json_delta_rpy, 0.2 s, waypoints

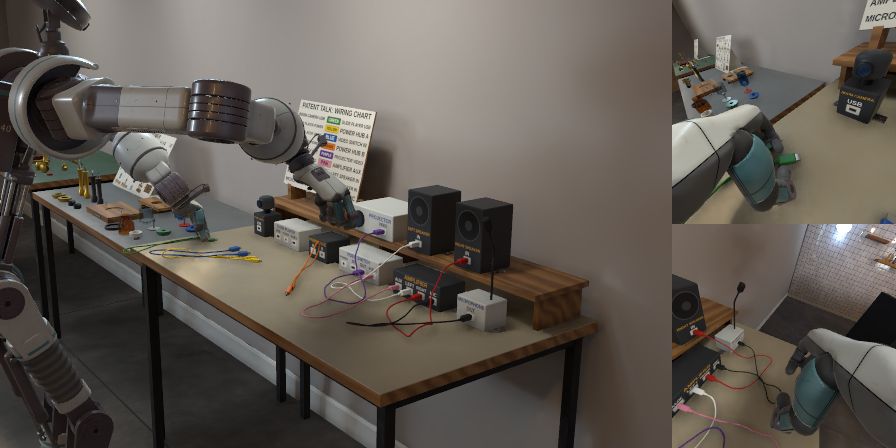R 579 -513 1036, 25 0 -97, -1 -100 0, 20, tips 24 30 133, 25 86 135, 9 54 93. L 631 304 808, 32 -17 -93, -45 -89 1, 13, tips 24 -34 134, 26 -82 135, 8 -54 93. Base. Camera -582 -2102 1571, 57 78 -26, 81 -59 0

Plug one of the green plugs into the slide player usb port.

{"right": {"position": {"x": -0.4, "y": 0.0, "z": 0.4}, "thumb": {"thumb_x": -0.1, "thumb_y": -0.1, "thumb_z": 0.0}, "index": {"index_x": 0.0, "index_y": -0.1, "index_z": 0.0}, "middle": {"middle_x": 0.0, "middle_y": -0.1, "middle_z": -0.6}}, "left": {"position": {"x": -7.9, "y": -11.8, "z": -3.4}, "rotation": {"roll": 0.0, "pitch": -0.1, "yaw": 0.0}, "thumb": {"thumb_x": -0.8, "thumb_y": 0.1, "thumb_z": -0.2}, "index": {"index_x": -0.2, "index_y": -0.1, "index_z": 0.0}, "middle": {"middle_x": 0.0, "middle_y": 0.0, "middle_z": 0.1}}}
